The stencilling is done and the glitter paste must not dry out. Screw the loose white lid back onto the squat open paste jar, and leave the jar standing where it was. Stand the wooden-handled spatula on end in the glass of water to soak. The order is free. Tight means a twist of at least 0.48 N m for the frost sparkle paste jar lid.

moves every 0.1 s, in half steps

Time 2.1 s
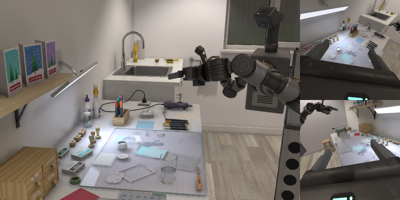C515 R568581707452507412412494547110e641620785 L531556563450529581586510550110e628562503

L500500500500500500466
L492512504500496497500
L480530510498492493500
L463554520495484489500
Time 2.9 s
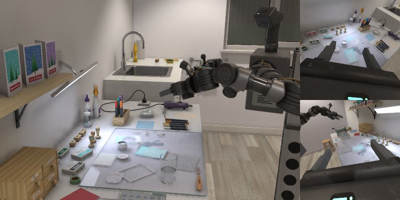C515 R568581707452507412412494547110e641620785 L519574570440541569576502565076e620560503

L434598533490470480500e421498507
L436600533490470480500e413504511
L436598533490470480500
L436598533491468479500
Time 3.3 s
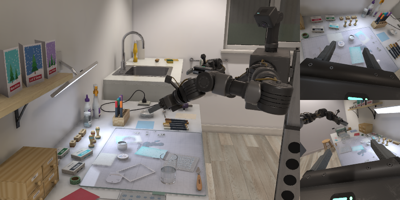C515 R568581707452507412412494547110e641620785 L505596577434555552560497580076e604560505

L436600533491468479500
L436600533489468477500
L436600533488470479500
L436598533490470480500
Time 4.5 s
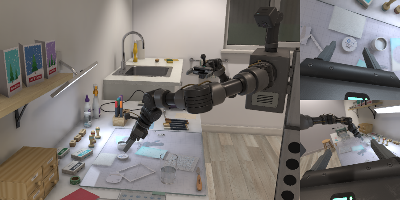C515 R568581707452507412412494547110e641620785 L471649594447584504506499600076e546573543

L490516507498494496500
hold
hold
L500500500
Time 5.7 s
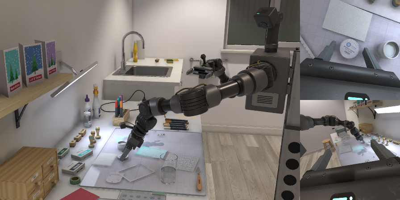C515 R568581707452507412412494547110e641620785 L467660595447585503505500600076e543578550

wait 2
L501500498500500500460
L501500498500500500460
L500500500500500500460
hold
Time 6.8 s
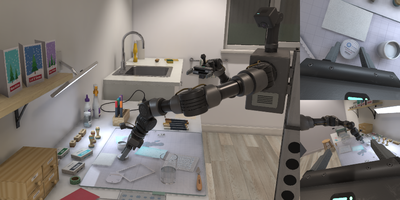C515 R568581707452507412412494547110e641620785 L467660595447585503505500600054e543578550

L500488500500500500490
L502470501500498497500
L504450515501496488500
L504438535501494478500
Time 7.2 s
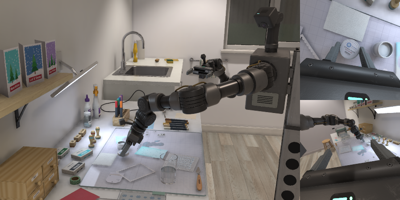C515 R568581707452507412412494547110e641620785 L468655596449586503504499600054e542576550

L506442556500492470500
L509452573498490466500
L510468571496492468500
L508478563498492472500
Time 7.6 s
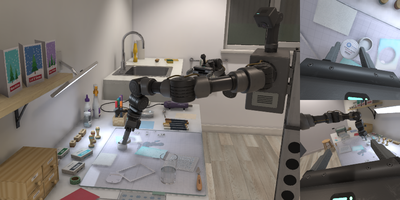C515 R568581707452507412412494547110e641620785 L469645609470595500498500600054e534570567

L507486542500494483500e479480566
Le490484530
L502498504500500497500
hold
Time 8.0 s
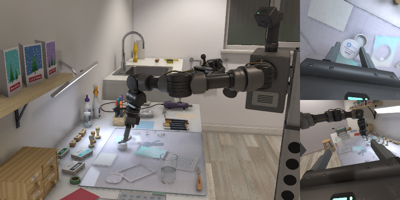C515 R568581707452507412412494547110e641620785 L470644613476597499496500600054e531567575

hold
L491502509
L483504520
L473506530
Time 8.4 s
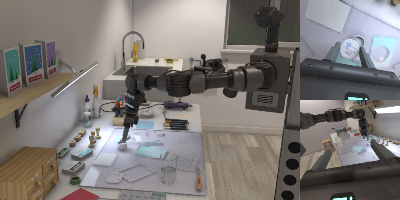C515 R568581707452507412412494547110e641620785 L468645615476597499496500600054e530567578

L470508535
L472514532
L478518526
L488526513
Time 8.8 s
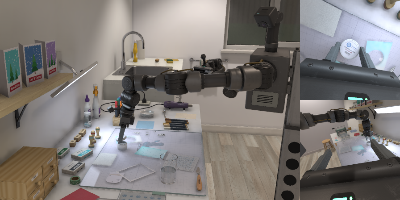C515 R568581707452507412412494547110e641620785 L463648621476597499496500600054e529568590

L496528505
L503524500
L504516501500500503500
L506508499499500514500
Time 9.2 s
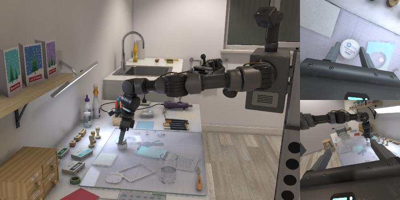C515 R568581707452507412412494547110e641620785 L463652622475597499496500600054e529571591

L508500499500500524500
L511498498500500524500
L512498501500500520500
L509502501500500520500
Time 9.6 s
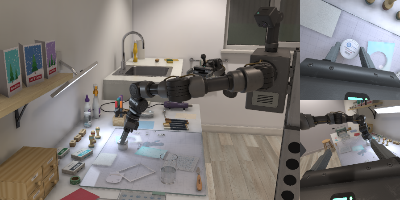C515 R568581707452507412412494547110e641620785 L465652621460592498496500600054e531573579

L505504504500500524500
L503510500500500524500
L503512500501500518500
L501510498500500510500
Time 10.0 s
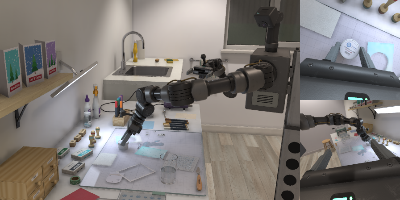C515 R568581707452507412412494547110e641620785 L465653621447585498496499600054e533575573

hold
hold
hold
hold
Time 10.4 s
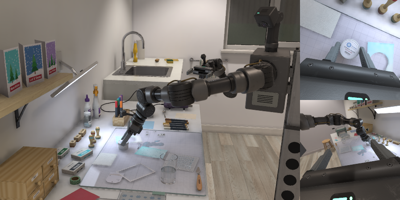C515 R568581707452507412412494547110e641620785 L465653622447585498496500600054e533576573

R500500500500500500466 L500506500500518500500
L500508500500534500500
L501510498500544500500
L501510498501544498500
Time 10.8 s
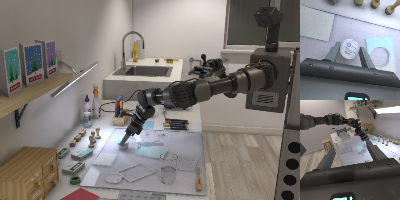C515 R568581707452507412412494547081e641620785 L465653622447584510517500599054e534575567

L500510500498544499500
L500510500498544499500
L500510500498546499500
L501510498498546499500
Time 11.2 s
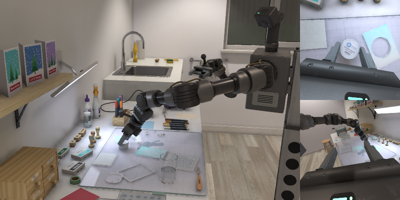C515 R568581707452507412412494547076e641620785 L466654622453585524545500589054e536575562

L501510498500544500500
R495502496 L501510498500544500500
R484512488500502500500 L501510498498544499500
R469526475500506500500 L501510498498544499500
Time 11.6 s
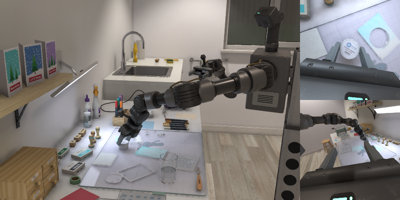C515 R567582706452507412412494548076e641620784 L466654623460584536566500575054e537574559

R449542461500510497500 L501510498498544499500
R436552448500512497500 L501510498500544500500
R428560440500514497500 L501510498498546499500
R424564437500514497500 L501510498498546499500
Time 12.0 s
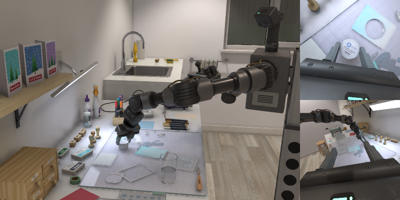C515 R555593695445507417416495555076e635627774 L466654623474585547587500549054e536573562

R423566439500514497500 L501510498498544499500
R423566439500514497500 L501510498500544500500
R423566436501516498500 L501510498500544500500
R423566436501516498500e478538412 L501506498500540500500
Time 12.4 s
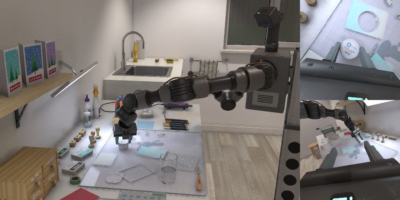C515 R542604685439508421421496561076e630635758 L466654623487584552597500524054e533571570

R423566439500516497500e480534411 L501490498
R423566439500516497500e482528413 L502468501498498499500
R426562439500516497500e482518415 L509448511500476500500
R429562438501514498500e481512417 L522438521500464500500e519464433
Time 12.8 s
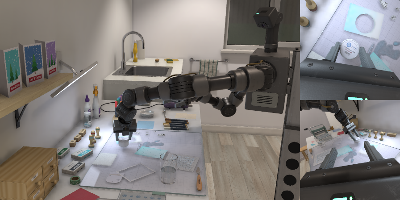C515 R525618671431509428428498569076e626640742 L467648624487585551597500525054e533568569

R428566440500514497500 L533444529500460500500
R425566440500516497500 L538456535500460500500
R423566439500516497500e468488442 L541470539500460500500
R423562439500516497500e454474461 L544476542502458501500
